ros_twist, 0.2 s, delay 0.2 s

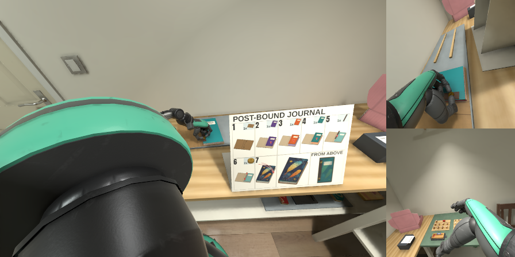R 379 -427 568, 67 43 -60, 67 -71 24, 96, tips 15 -12 123, 21 106 124, 4 106 125, -13 107 122, -28 104 102. L 368 481 29, 6 -15 -99, -99 8 -7, 3, tips 18 -34 106, 18 -59 108, 7 -44 64, -9 -41 58, -21 -41 52. Base. Head 58 38. Camera 88 73 532, 36 67 -65, 84 -53 -8

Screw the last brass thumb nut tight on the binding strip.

right_twist: {linear: {x: 0.000, y: 0.000, z: 0.000}, angular: {x: 0.00, y: 0.00, z: 0.00}}
right_gripper: {position: 0.096}
right_thumb: {thumb_x: 0.000, thumb_y: 0.000, thumb_z: 0.000}
right_index: {index_x: 0.000, index_y: 0.000, index_z: 0.000}
right_middle: {middle_x: 0.000, middle_y: 0.000, middle_z: 0.000}
right_ring: {ring_x: 0.000, ring_y: 0.000, ring_z: 0.000}
right_little: {little_x: 0.000, little_y: 0.000, little_z: 0.000}
left_twist: {linear: {x: 0.001, y: -0.004, z: 0.003}, angular: {x: 0.00, y: -0.02, z: -1.71}}
left_gripper: {position: 0.001}
left_thumb: {thumb_x: 0.000, thumb_y: 0.000, thumb_z: 0.000}
left_index: {index_x: 0.000, index_y: 0.000, index_z: 0.000}
left_middle: {middle_x: 0.000, middle_y: 0.000, middle_z: 0.000}
left_ring: {ring_x: 0.000, ring_y: 0.000, ring_z: 0.000}
left_little: {little_x: 0.000, little_y: 0.000, little_z: 0.000}
cmd_vel: {linear: {x: 0.000, y: 0.000}, angular: {z: 0.00}}
head: {pan: 0.00, tilt: 0.00}
